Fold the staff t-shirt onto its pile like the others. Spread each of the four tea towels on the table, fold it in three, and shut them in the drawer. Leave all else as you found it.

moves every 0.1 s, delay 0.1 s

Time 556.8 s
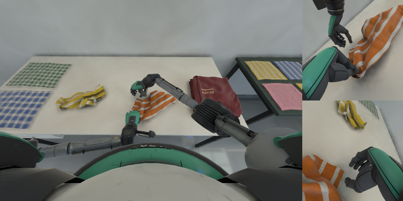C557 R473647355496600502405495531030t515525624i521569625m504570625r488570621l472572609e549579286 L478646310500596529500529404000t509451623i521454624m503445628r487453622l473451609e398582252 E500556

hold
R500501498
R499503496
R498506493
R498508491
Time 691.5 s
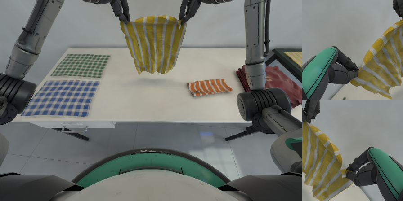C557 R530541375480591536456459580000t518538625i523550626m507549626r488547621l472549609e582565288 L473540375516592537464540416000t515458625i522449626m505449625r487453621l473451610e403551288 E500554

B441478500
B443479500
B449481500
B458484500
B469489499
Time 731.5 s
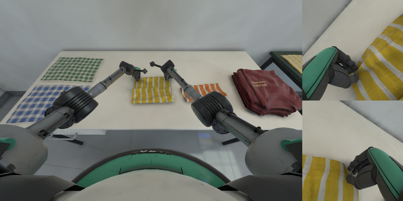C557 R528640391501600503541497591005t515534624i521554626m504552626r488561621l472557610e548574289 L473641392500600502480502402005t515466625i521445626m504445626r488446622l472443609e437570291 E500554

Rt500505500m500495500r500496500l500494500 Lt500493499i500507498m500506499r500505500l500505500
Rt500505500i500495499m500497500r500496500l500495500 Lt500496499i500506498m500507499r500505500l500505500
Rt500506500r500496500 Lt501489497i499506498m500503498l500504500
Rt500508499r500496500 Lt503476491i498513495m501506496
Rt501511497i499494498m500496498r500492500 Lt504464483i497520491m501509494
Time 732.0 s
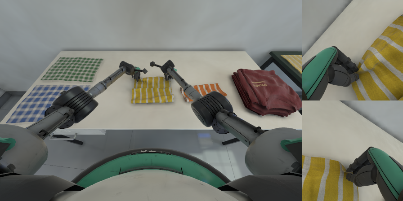C557 R528640391501600503541497591000t515536626i522549625m504548626r488555621l472549610e548574289 L473641392500600502480502402000t515465625i521449626m504449626r488453622l472450609e437570291 E500554

Rt502524490i498487495m501492496 Lt505462481i498521490m501511494
Rt504536482i497481491m502489494
Rt505537480i497479489m502489493
Rm502490494
Rt504534482i497479490
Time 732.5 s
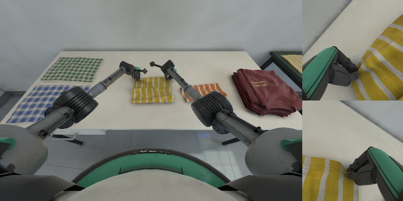C557 R528640391501600503541497591000t515542624i522550625m502547625r488547621l472549610e548574289 L473641392500600502480502402000t515463625i521450626m503448626r488453622l472451609e437570291 E500554

hold
hold
hold
R500497500 L500499499
R500494499500499499500 L500495499e493498500
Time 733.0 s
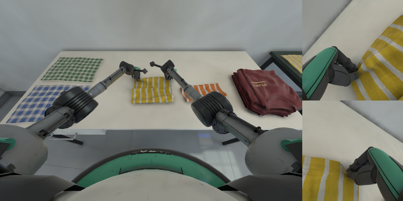C557 R528640391501600503541497591000t515542624i521549625m505548626r488547621l472549610e548574289 L473640392500600502480502402000t515463625i521450626m503448626r488453622l472451609e437570291 E500554

R501489498500498499500 L499488497501500500500
R501486496501497500500 L499481496
R501482493501497500500 L499478492501500499500
R501480491501496499500 L500476490502500499500
R500480490502495499500 L499477487503499499500
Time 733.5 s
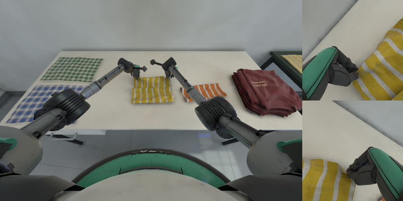C557 R529632389502600505536495593000t515542624i521549625m505548626r488547621l472549610e554578286 L472632389501600504480505402000t515463625i521450626m503448626r488453622l472451609e428571289 E500554

R500481488503495499500e519511488 L500479485504499499500
R500483484504494499500e525511486 L500480482504498499500
R500484479505493498500e526512482 L500482479505497499500
R499489476506493498500e524514478 L500487476506497499500
R499492476507493498500 L500492474507497499500
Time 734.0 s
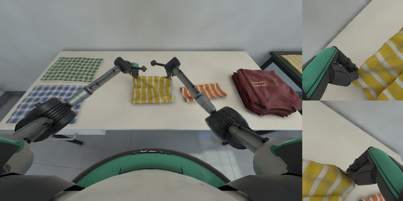C557 R529624381504599513526486596000t515542624i521549625m505548626r488547621l472549610e565585277 L472623380502599513485514402000t515463625i521450626m503448626r488453622l472451609e416575281 E500554

R499497475508492499500 L500496472508497499500
R500498475509491499500 L500498472509497499500
R500501474509490498500 L500500472509497499500
R500501474509490498500 L500501472509497499500
R500505475508491499500 L500505473509497499500
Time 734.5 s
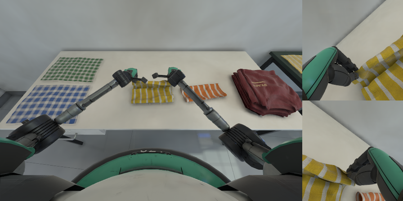C557 R529623369503596529510470595000t515542624i521549625m505548626r488547621l472549610e577590263 L472621366503596529490529405000t515463625i521450626m503448626r488453622l472451609e408582268 E500554

R500509476508492500500 L500509474509496499500e493510475
R500514478508493500500 L500514476508496499500
R500516480509493500500 L501517478508496500500
R501520483508494500500 L500521481508496500500
R501521485507495500500 L501522483507496500500
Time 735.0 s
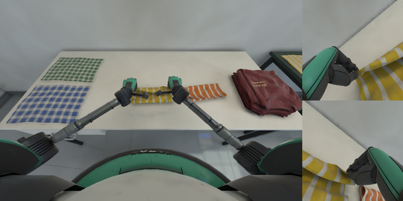C557 R529629359499590543498457590000t515542624i521549625m505548626r488547621l472549610e585593250 L472628355501590543497543410000t514462625i522449626m503449626r488453622l472451609e407588255 E500554

R501519487 L500520485504497500500
R501515488500498500500 L500516488500498500500
R502510491498499500500e506498496 L499510492498499500500
R502506493497499500500 L499506495497499500500
L500503497
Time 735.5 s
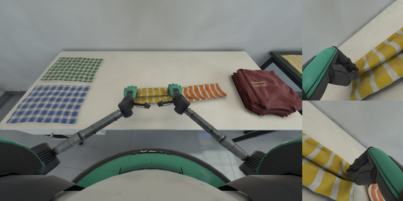C557 R530636353498589545495455589000t515542624i521549625m505548626r488547621l472549610e586593245 L472635350500589545500545411000t514462625i522449626m503449626r488453622l472451609e409590250 E500554

hold
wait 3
Rt505532483
Rt503523489i499490496m499495496r499504501l500503500 Lt504474488i498513494m501505496r499496500l499496501
Rt501504497i500502499m499507499r499511501l499508500 Lt502492496i499500498m501496499r499490501l499491501
Rt500491500i500512500m499510498r500514500l500513500 Lt501506500i500490500m500490500r500487501l500486500
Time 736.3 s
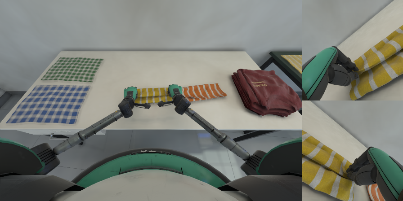C557 R530636353498590543495456590000t515542624i522549625m504549625r487549622l472551610e587593245 L472636349500590543500543410000t514461624i521448626m504448625r487451622l472449610e409590250 E500554

Rt500488501i499514501m500512500 Lt501509500i500486500m500490500r501491500l500490500
Rt501487501i499513499m500511500r500506500 Lt501511501i500489499m500491500r501493499l501495499
Rt500494501i499505500m500506501l501504500 Lt500505500i500496499m500497500r500496499l501497500
Rt500499501i500500499m500501501r500501500 Lt500501500i500501500
Rt500501500i500498500 Ll500498500
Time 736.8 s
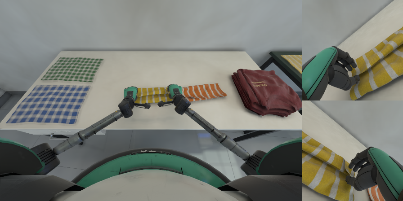C557 R530636353498590544495456590019t515530624i521564625m504564625r487562622l473564610e587593245 L472636349500590544500544410018t515470624i521436625m504436625r488438622l473437609e409590250 E500554

hold
Li500501500
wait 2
R500500498499500500500t500494500i500506500m500506499r500506500l500506500 L500499498499500500500t500506500i500493500m500494500r500493500l500493500
R500500495498500500500t500491500i500509500m500509499r500509500l500508500 L500499495498500500500t500508500i500491500m500491500r500491500l500491500
R500500490495500500500m500508500l500508500 L500499491495500500500
R500499485492500499500t500496500 L500500487492500500500
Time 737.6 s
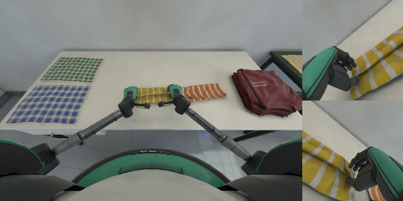C557 R530636351498591542495458591029t515525624i521569625m504569625r487569622l473571610e588592244 L472636348500591542501542409029t515475624i521431625m504430625r488430622l473428609e408590249 E500554

R500499481490500499500 L500499483490501500500m500499500e491495502
R500499479490500499500 L500499481490501500500e491494501
R500499478490500500500 L499498480490500500500e492495499
R501497478491500500500 L499497479491500500500e494496497
R501497478492500499500 L499497480492500500500e493497497
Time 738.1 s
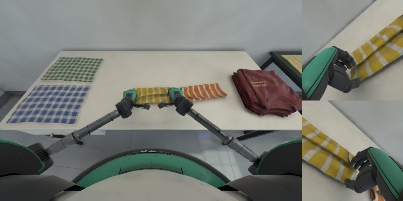C557 R530636342498596528495472596034t515522624i521571625m504571625r487572622l473574610e592590244 L472635340500596528500528404033t515477624i521429625m504428625r487428622l473426609e405588249 E500554

R501495480494500499500 L499495481494500500500
R502491482495500500500 L498491483495500500500
R503487483496500500500 L496487485496500500500
R503485485497500500500 L495485488497500500500
R503485488498500500500 L495485490498500500500
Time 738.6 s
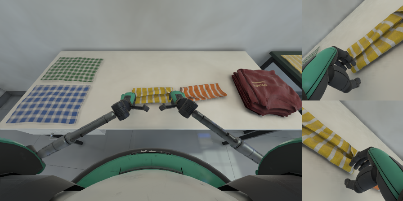C557 R531632331499598517495483598034t515522624i521571625m504571625r487572622l473574610e597587240 L471631329500599517500517401033t515477624i521429625m504428625r488428622l473426609e400585247 E500554

R502488492498500500500 L496488493498500501500
R502492496 L498492496
R501496499 L499496499
hold
hold
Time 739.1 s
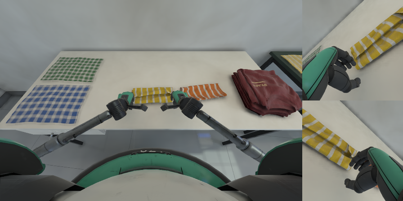C557 R532627328499599515495485599034t515522624i521571625m504571625r487572622l473574610e598586240 L469627326499599515500515401033t515477624i521429625m504428625r487428622l473426609e398584246 E500554

R499499503499500500500t500503500i500499500m500497500r500497500l500499500 L500499502t500498500i500503500m500502500r500503500l500503500
R497498507499499500500t500505500i500496500m500495500r500495500l500497500 L501499506499501500500t500496500i500505500m500505500r500505500l500505500
R495498514498497499500t500505500m500495500r500495500 L502498513497503500500i500505500r500505500
R493498520497496499500t500504500i500497500m500495500r500495500l500496500 L503498519496505500500t500496500i500505500m500505500r500505500l500505500
R492498526496495499500t500504500i500497500m500495500r500495500l500496500 L503498524496506500500i500505500m500505500r500505500l500505500
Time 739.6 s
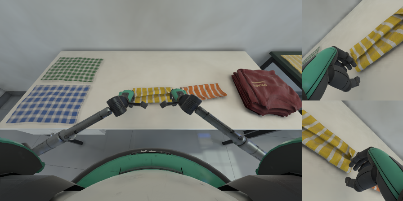C557 R530627333500599513491487599024t515527624i521567625m504566625r487566622l473571610e596587245 L470626331500599512496512401024t515473624i521434625m504433625r488434622l473432609e399584250 E500554

R490498528495495499500t500504500i500497500m500495500r500495500l500495500e489499530 L504498527495507500500t500497500i500505500m500505500r500505500l500505500
R490499528495494499500t500504500i500497500m500495500r500494500l500494500 L504498528495507500500t500497500i500505500m500505500r500505500l500505500
R490499529495494500500t500504500i500496500m500495500r500494500l500494499 L505498528495507500500t500497500i500505500m500505500r500505500l500505500
R490499528495494500500t500504500m500496500l500494499 L505499527495507501500t500497500i500505500m500505500r500504500l500505500
R490499528495495499500t500504500i500496500m500497500l500495500 L505499527495506501500t500496500m500504500l500503500
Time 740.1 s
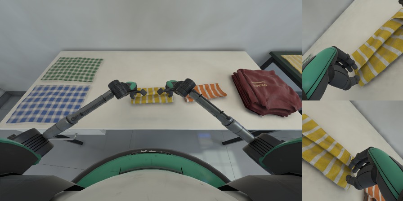C557 R525626347500600503481497598012t515533624i521562625m504558625r487557622l473562609e589586260 L472626345500600503484503401012t515469624i521442626m504441625r488442622l473440609e404583262 E500554

R490500528496495499500t500504500i500496500 L505501526496506500500t500496500e511494523
R490503528496496500500i500496500 L505503526497505500500t500496500
R491507527496496499500t499500500i500498500 L505506526497505501500t500498500
R491510526497496499500t500505498m500499499 L505509526497505501500t500496499i500503499m500502500
R492511524497497499500t500501500i500499500m501500500 L504512523497504501500t500499500i501500500m501500500
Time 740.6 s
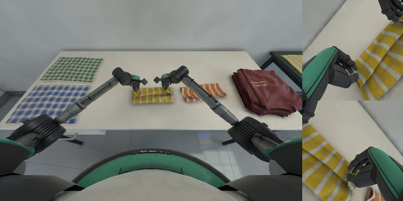C557 R520629361502600495473505596005t515537624i521558625m504556625r487557622l472559609e579584273 L475628358498600496475495403005t515464624i521444625m504444625r488443622l473441609e412580273 E500554

R493511521498497500500t501503500m500499500 L504512520497503500500t500497499i500502499m500501499
R495508515499498500500t501506498i500496499m500498499 L503508514498503500500t500492498i500503499m500502499
R497505508t500499500i500499500m500501500 L502504509t500500501i500499500m500499500
R499502503500500499500
L501500500m500498501
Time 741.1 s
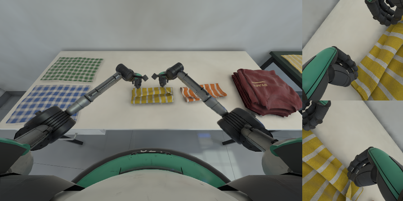C557 R517633367503600493470508595001t515540623i521556625m504556625r487557622l472559609e573582278 L476632364498600492471492405002t515461624i521445625m504444625r488443622l473441609e417579278 E500554

R500500500500500500500 Lt500501500
hold
L499501500
R499504499501502500500 L500505499501500500500
R498509498503504501500 L500509498502500499500
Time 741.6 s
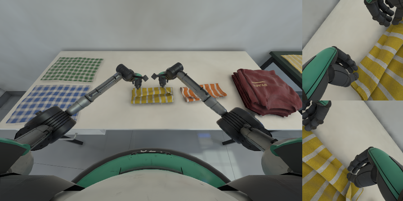C557 R517634367502600493471507596003t515538624i521556625m504557625r487557622l472559609e572582278 L476633364498600493471493405003t515462624i521444625m504443625r488443622l473441609e417579277 E500554

R497513497504505501500 L500511497503500499500
R498512497504505501500 L499511497504500499500
R498507498 L500507497
hold
R500500500500501500500
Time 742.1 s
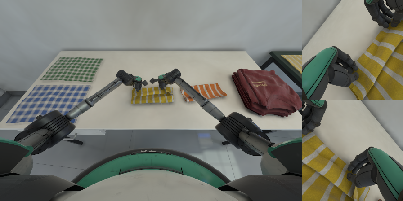C557 R516638366501600498477503597004t515538624i521556625m504557625r487557622l472559609e572585275 L476637363499600497471497404003t515462624i521444625m504443625r488443622l473441609e417581275 E500554

hold
L500500500
R500500500 L500501500
R500505500 L500506500
R500510500 L500510500
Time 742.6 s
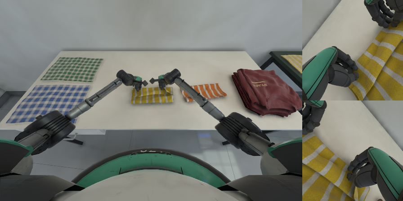C557 R516639367501600497478503598004t515538624i521556625m504557625r487557622l472559609e571585275 L476638363499600497471497404003t515462624i521444625m504443625r488443622l473441609e417581275 E500554

R500509500 L500508499
hold
L500500500
hold
Rt499491500
Rt498480501
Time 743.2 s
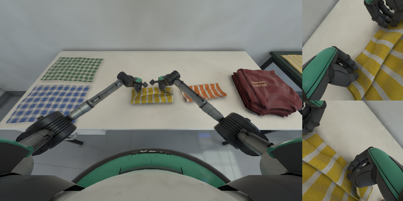C557 R516641367501600497478503598005t515536624i521556625m504557625r487557622l472559609e571585275 L476640363499600497471497404003t515462624i521444625m504444625r488443621l473441609e417582274 E500554

Rt496469501
Rt495470500
Rt495473498
Rt497479496
Rt498483496
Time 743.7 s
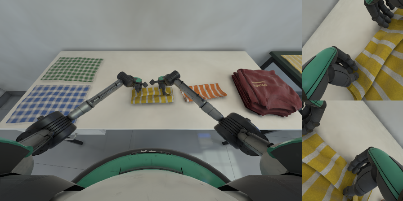C557 R516641367501600497478503598047t508495624i521556625m504557625r487557622l472559609e571585275 L476640363499600497471497404003t515462624i521444625m504444625r488443621l473441609e417582274 E500554

Rt498484495
Rt498485494
Rt498489495
hold
hold
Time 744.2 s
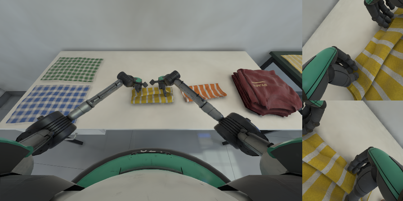C557 R516641367501600497478503598066t506475617i521556625m504557625r487557622l472559609e571585275 L476640363499600497471497404003t515462624i521444625m504444625r488443621l473441609e417582274 E500554

Rt500498499 Lt498517500
Lt497523501
Lt494533501
Lt495528499
Lt496526497
Lt497522495
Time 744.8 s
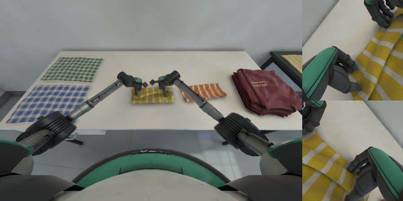C557 R516641367501600497478503598066t506475617i521556625m504557625r487557622l472559609e571585275 L476640363499600497471497404039t509498625i521444625m504444625r488443621l473441609e417582274 E500554

Lt498518495
Lt498516494
Lt499512494
hold
hold
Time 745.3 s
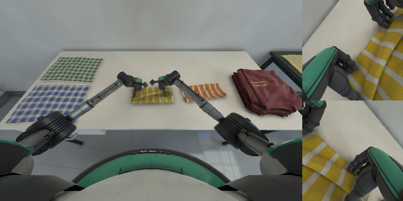C557 R516641367501600497478503598066t506475617i521556625m504557625r487557622l472559609e571585275 L476640363499600497471497404060t507519619i521444625m504444625r488443621l473441609e417582274 E500554

hold
hold
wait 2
R500495500t509516507i500514500m500514500r500514500l500514500
R500489500t509522508
R500480500t507522506
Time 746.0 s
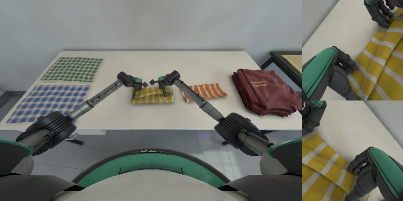C557 R516640367501600497478503598067t511482620i521563625m504564625r487564622l472566610e571585275 L476640363499600497471497404068t506527615i521444625m504444625r488443621l473441609e417582274 E500554

R500475499500501500500t502515502
R501480499501506500500t501512500
R502488499501512500500t500512500
R503495497501516500500t500512500e496502498
R504495497501517500500t500514500
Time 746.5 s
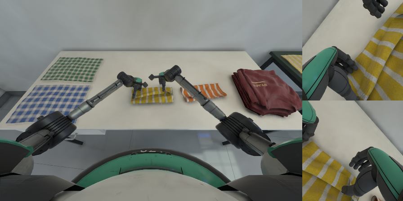C557 R517632366500600498486502599049t515506624i521570625m504571625r487571622l472573609e572585275 L476640363499600497471497404068t506527615i521444625m504444625r488443621l473441609e417582274 E500554

R507497495502517500500t500509500i500501500
R509497494502517500500t501513498i500493499m500496499
R511498493501517499500t500502500i500500501m500499500
R512498493501517499500t500504500i500499500
R514498491501517500500t501514498i500495499m500498500
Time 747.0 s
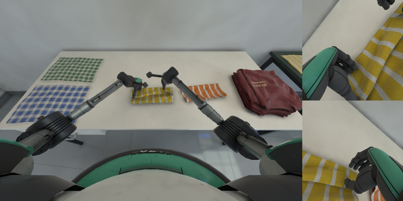C557 R521630364500600501516499599030t516523624i521567625m504569625r487571622l472573609e570587272 L476640363499600497471497404068t506527615i521444625m504444625r488443621l473441609e417582274 E500554

R515499490502517500500t500502500i500502500m500501500
R515499490502515500500
R514500491501513499500t499493501
R511499494500509499500
R506500496500506500500
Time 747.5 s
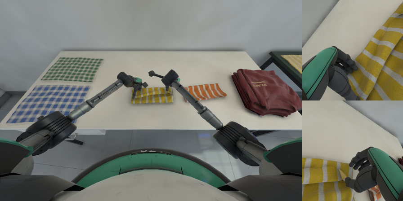C557 R529630359501600503545497589031t515524624i521570625m504570625r487571622l472573609e570590268 L476640363499600497471497404068t506527615i521444625m504444625r488443621l473441609e417582274 E500554

R503500498
R501500499500501500500
hold
hold
R499501498
R499503495
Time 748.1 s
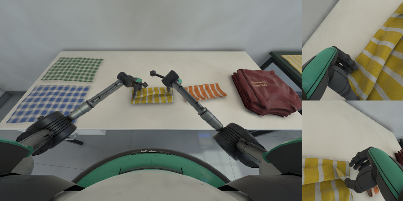C557 R530630358501600503548497588032t515523624i521570625m504570625r487571622l472573609e570591267 L476640363499600497471497404068t506527615i521444625m504444625r488443621l473441609e417582274 E500554

R499507494
R500510495
R500513498
R501513500
R501511501
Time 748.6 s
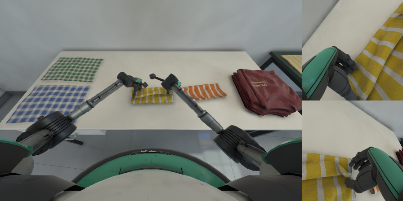C557 R530634356502600503548497588032t515523624i521570625m504570625r487571622l472573609e570592265 L476640363499600497471497404068t506527615i521444625m504444625r488443621l473441609e417582274 E500554

R501508501
R500504501
hold
hold
Rt500502500i500497500m500498500r500497500l500497500
Rt500505500i500495500m500495500r500494500l500495500
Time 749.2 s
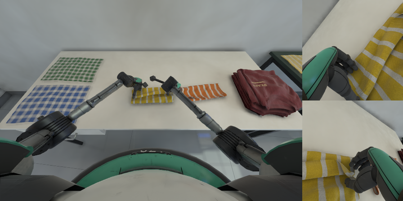C557 R530637357502600503548497588031t515524624i521570625m504570625r487570622l472572609e570592265 L476640363499600497471497404068t506527615i521444625m504444625r488443621l473441609e417582274 E500554

Ri500495500
Rt500504500i500495500m500495500r500494500l500495500
Rt500503500i500495500m500495500r500494500l500494500
Rt500503500i500495500m500495500r500494500l500494500
Rt500503500i500494500m500495500r500494500l500494500
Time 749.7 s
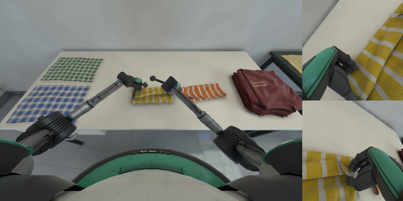C557 R530637357502600503548497588017t515530624i521562626m504562625r487560622l472563610e570592265 L476640363499600497471497404068t506527615i521444625m504444625r488443621l473441609e417582274 E500554

Rt500503500i500494500m500495500r500494500l500494500
Rt500504500i500494500m500495500r500494500l500494500
Rt500504500i500494500m500495500r500494500l500494500
Rt500504500i500494500m500495500
Rt500504500i500495499m500495500r500497499l501496500
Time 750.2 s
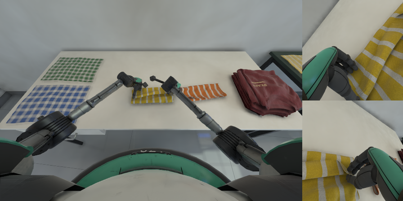C557 R530637357502600503548497588004t515535624i521553626m504554625r487551622l472554610e570592265 L476640363499600497471497404068t506527615i521444625m504444625r488443621l473441609e417582274 E500554

Rt500504500i500494498m500495500r500495499l501495500
Rt500504500m500495500
Rt500506500i500496499m500495500
hold
Rt500508499
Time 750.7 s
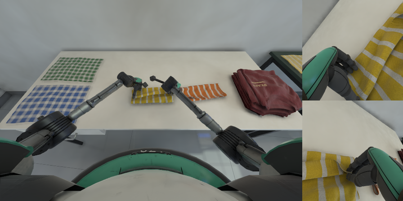C557 R530637357502600503548497588000t515537626i522551626m504548626r487547621l473549610e570592265 L476640363499600497471497404068t506527615i521444625m504444625r488443621l473441609e417582274 E500554

Rt500508499
Rt501517494i498491497m500496498
Rt503529487i498484493m501493496
Rt505538479i497478489m501491494
hold
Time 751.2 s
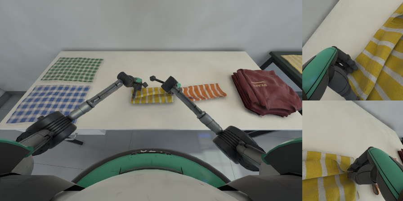C557 R530637357502600503548497588000t513542624i518552626m505545625r487547621l473549610e570592265 L476640363499600497471497404068t506527615i521444625m504444625r488443621l473441609e417582274 E500554

Rt506535481
Rt505531482
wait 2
R500498499501498500500
R500495498502496499500t505530483e509499499
R501491496503493499500
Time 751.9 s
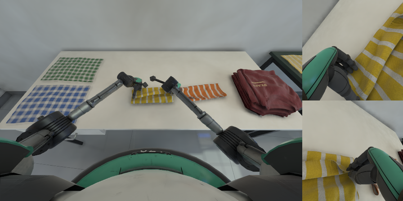C557 R530637356502600504545495589000t515546623i522552626m504545624r487547621l473549610e571592265 L476640363499600497471497404068t506527615i521444625m504444625r488443621l473441609e417582274 E500554

R502488495504490498500
R503487493506487498500
R503489492507485497500
R504494490508484498500
R503498489509483498500t505530483
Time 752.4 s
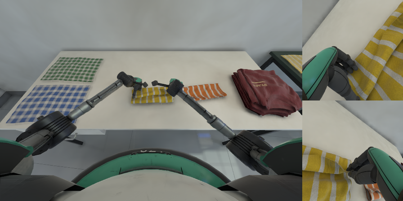C557 R531631354504599514526485595000t514546623i522551626m504545624r487547621l473549610e580591261 L476640363499600497471497404068t506527615i521444625m504444625r488443621l473441609e417582274 E500554

R503501487509482499500i496478490
R504501487509483499500
R504502488509484500500
R503502489508486500500
R502502491506490500500
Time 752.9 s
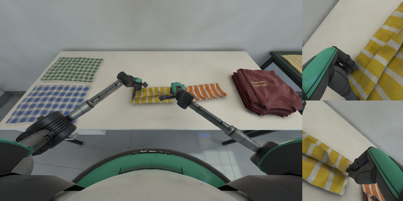C557 R533631348499595532495468595000t514546623i523550625m504545624r487547621l473549610e596586249 L476640363499600497471497404068t506527615i521444625m504444625r488443621l473441609e417582274 E500554

R501501494503494500500
hold
hold
R500500500
hold
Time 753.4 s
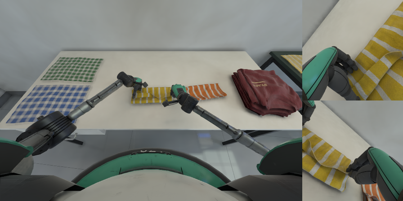C557 R533632346497594534490466593000t514546623i522549625m504545624r487547621l473549610e598585248 L476640363499600497471497404068t506527615i521444625m504444625r488443621l473441609e417582274 E500554

hold
hold
R501500498502499501500
R501501495504498501500
R502503491506497501500
R502504490508497501500e506498485
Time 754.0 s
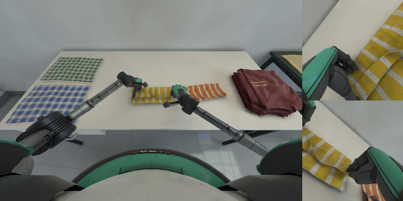C557 R533632345496593537489463592000t514546623i522549625m504545624r487547621l473549610e599585244 L476640363499600497471497404068t506527615i521444625m504444625r488443621l473441609e417582274 E500554

R501507490508497501500e503500484
R500508491507498501500
R500508493
R500506495503500500500
hold
